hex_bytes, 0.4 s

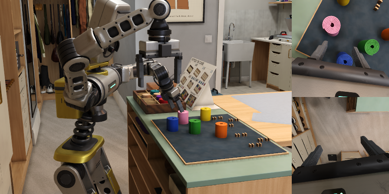R 39 211 1029, 0 100 0, 90 0 43, 110. L 153 490 1710, 39 89 23, 50 0 -87, 70. Base. Camera 602, 0 24 97, 100 1 0

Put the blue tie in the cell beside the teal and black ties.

80080080080080080000064896973D7957DA8B65D2800800800
